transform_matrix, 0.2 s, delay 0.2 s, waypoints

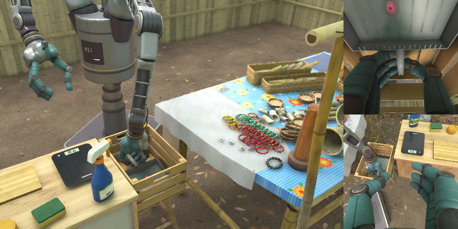R 670 172 999, 27 62 -74, 92 -40 0, 70, tips 0 -51 232, 37 48 235, 0 48 235, -37 48 235. L 475 416 506, -16 -23 -96, 82 -57 0, 16, tips 0 22 231, 37 -16 234, 0 -22 234, -37 -21 234. Camera 1644 1143 1668, -78 -33 -53, -39 92 1
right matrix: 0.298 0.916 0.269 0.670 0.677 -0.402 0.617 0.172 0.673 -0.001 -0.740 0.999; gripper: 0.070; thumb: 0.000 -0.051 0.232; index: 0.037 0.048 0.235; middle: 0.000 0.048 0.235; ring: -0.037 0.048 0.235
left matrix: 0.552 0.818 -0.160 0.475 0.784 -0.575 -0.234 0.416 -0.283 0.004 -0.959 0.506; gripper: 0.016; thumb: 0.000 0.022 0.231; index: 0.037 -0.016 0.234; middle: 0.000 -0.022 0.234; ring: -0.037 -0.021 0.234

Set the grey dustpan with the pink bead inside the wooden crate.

right matrix: 0.298 0.916 0.270 0.670 0.677 -0.402 0.617 0.172 0.673 -0.001 -0.740 0.998; gripper: 0.071; middle: 0.000 0.049 0.235; ring: -0.037 0.048 0.234
left matrix: 0.559 0.815 -0.157 0.476 0.783 -0.580 -0.224 0.417 -0.273 0.003 -0.962 0.510; gripper: 0.017; thumb: 0.000 0.023 0.231; index: 0.037 -0.018 0.234; middle: 0.000 -0.023 0.234; ring: -0.037 -0.022 0.234
